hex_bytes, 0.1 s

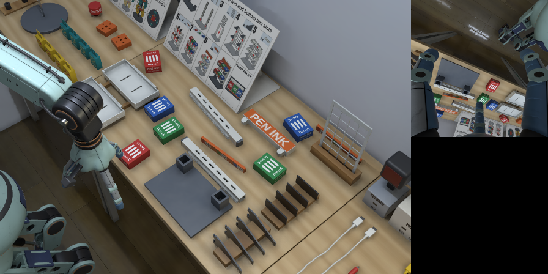R -253 956 629, 0 100 0, -59 0 81, 142, tips 0 -82 147, 71 41 147, -71 41 147. Base. Camera 2062, -1 79 62, 100 1 0

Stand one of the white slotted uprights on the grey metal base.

8008008008008008000008008008008008008008008008007E87F6845
